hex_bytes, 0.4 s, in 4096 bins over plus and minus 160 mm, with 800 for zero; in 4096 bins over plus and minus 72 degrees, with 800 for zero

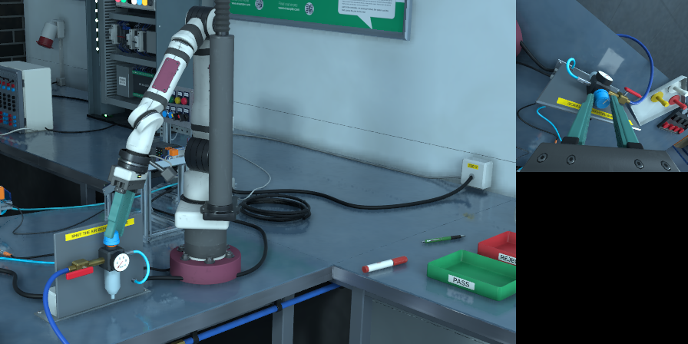R -288 596 1709, -26 96 -13, -31 -21 -93, 31. Camera 770, 1 26 97, 100 -2 0

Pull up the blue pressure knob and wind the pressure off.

8018018008057FF80B6C6
